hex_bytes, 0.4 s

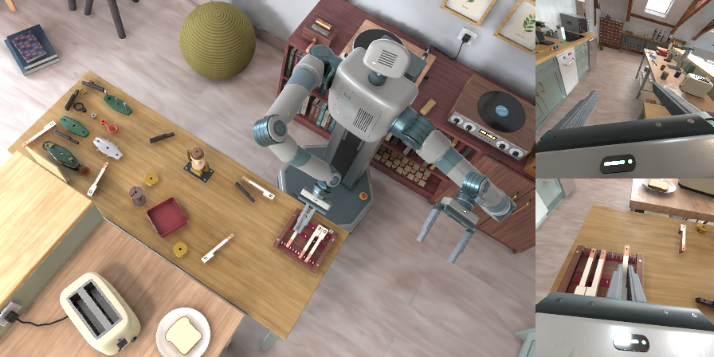R 283 1863 629, -41 66 -63, -84 0 54, 11. L 688 1496 448, -51 32 -80, -85 -35 40, 128. Base. Camera 1945, 8 91 41, 100 -8 0

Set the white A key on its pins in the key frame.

7F9802805800800800FF1800800800800800800000800800800
